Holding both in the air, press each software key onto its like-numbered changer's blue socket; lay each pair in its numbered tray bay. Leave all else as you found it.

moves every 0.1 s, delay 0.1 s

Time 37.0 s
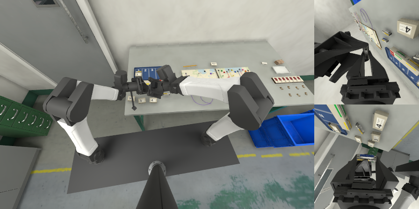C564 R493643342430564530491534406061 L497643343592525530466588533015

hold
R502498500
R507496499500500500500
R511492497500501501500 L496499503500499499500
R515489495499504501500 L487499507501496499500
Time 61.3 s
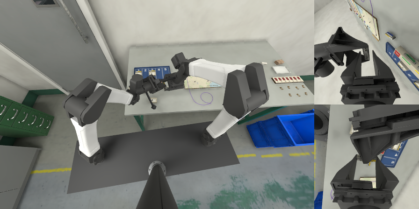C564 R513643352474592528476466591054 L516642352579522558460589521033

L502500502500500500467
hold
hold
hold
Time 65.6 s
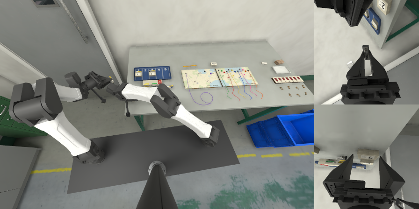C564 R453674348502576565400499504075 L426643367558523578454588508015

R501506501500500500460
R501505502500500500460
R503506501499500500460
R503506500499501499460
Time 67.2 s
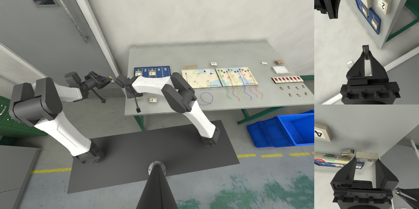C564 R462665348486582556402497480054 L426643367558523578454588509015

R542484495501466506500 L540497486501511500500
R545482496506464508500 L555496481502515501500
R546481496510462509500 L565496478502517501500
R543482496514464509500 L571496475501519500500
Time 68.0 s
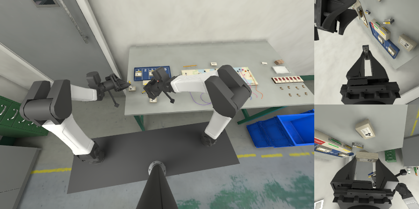C564 R493655345437569535450497414054 L462643355580522555460589523015

R533485498523476508500 L574502475499519500500
R531485498524477508500 L566502477499517500500
R528485498524478508500 L555501481500514500500
R518486498520483507500 L539500486500510500500
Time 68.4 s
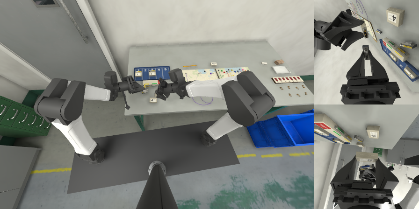C564 R503651344424557530473514405054 L484643347589523539465589530015

R506487498515488506500 L526500490499507500500
R495489500509493504500 L515500495
R489492500504496502500
R491494500
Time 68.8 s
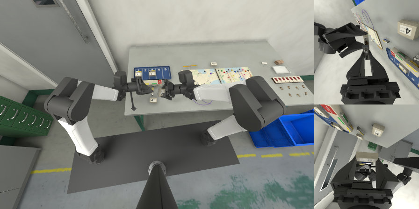C564 R508647343415545526489533406054 L497643342593523528469589534015

hold
hold
L501501500500500500500
hold
L501501501
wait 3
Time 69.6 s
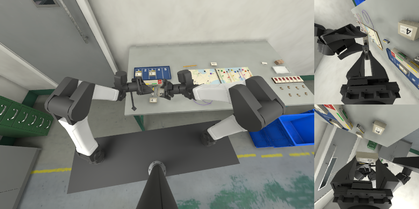C564 R506647343414545525491534406054 L497643342593523527469589534015

R496496502
R494495501
R492494500
R490495500501501500500
R490495500
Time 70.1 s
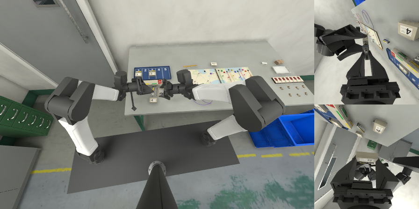C564 R505646343414545525491534406054 L497643342593523527469589534015

R490495500
R492495501
R493495502
hold
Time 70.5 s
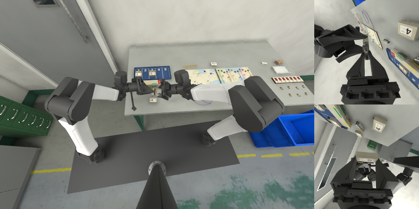C564 R502645342415545525490534406054 L497643342593523527469589534015

hold
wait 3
R483480501506495506500 L506503496499502501500
R471463499510489512500 L511506491498504501500
R457441494516482519500 L517510484496505502500
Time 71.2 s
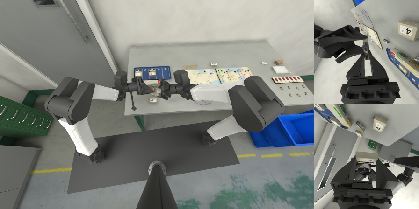C564 R502645342414545525490534407054 L498643342593523527468589534015

R443416487523475527500 L523515477495507502500
R431392478529467534500 L529519470493509503500
R422369468536459540500 L535524462492512504500
R416351457542453545500 L539528456490513505500
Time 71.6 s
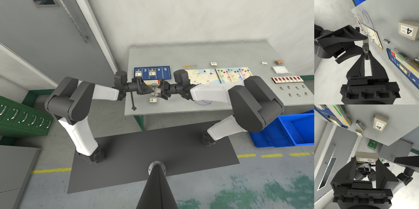C564 R500644342413543525491535407054 L498643342594523526469589534015

R412336448546447549500 L542532450489515505500
R412330443549445551500 L543533448488515506500
R413327441550444551500 L543535448488515506500
R413327440550444552500 L543535448
R415332444549446550500 L541534450
R425360460540456542500 L534528460490512505500
R438395478530468532500 L525522471493508504500
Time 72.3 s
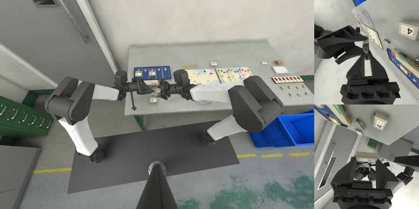C564 R500644342413543524491535407054 L499642341594523526469589534015

R456431491520479522500 L515515482495505502500
R476465500510490511500 L506509493497502501500
R499496503502499500500 L497502502500499501500
R519521504495507491500 L489497509501497500500
R522525503493508490500 L488495510502497499500
R520522503494507492500 L489495509
R508511501497503496500 L495497504501499499500
R499501502500499500500 L498499501500500500500
R497499502501499500500 L499499500
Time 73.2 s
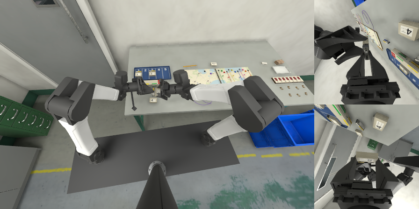C564 R502645342415545526489534407054 L497643342593523528468589534015

R498499502
R499499502501500500500
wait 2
L499499500500500499521
hold
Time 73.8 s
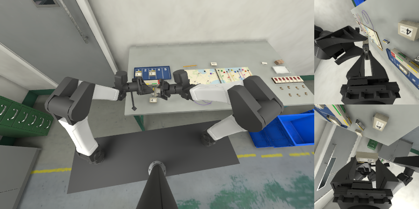C564 R501645342414545526490534407054 L497643342593523528468589534017

hold
hold
R501499503 L496499500
R505501502 L492498500500500500500
R508503504500501500500 L487496500500500501500
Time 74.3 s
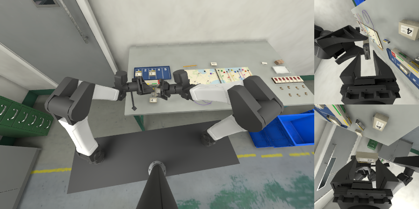C564 R501645342414545526490534407054 L497642342593523528468589534036

R512507506498503500500 L484494499
R513509518496510501500 L484492498
R513510535494519501500 L486493498
R513511551492528502500 L490495498
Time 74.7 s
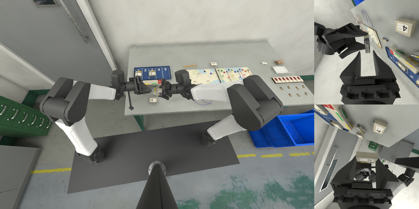C564 R505647345416546528486532406054 L493641343593524528468588534036

R513510562490533502500 L494497498
R513512568489536502500
R514515570488538502500
R515518570487540502500
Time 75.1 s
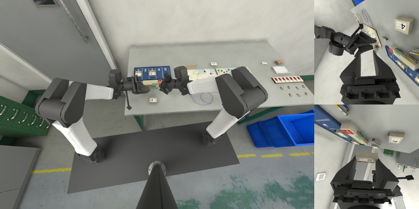C564 R510653362430551550453520414054 L490640342593523528468588534036

R516519567487539501500
R516519566486539501500
R516520566486539501500
R516520565486539500500
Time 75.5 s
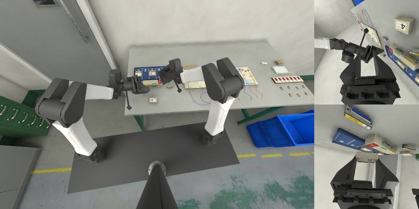C564 R516660385457560567419507442054 L490640342593523528468588534036

R516520562487538500500
R514517553489533500500
R511514540491526500500
R508509527494517500500
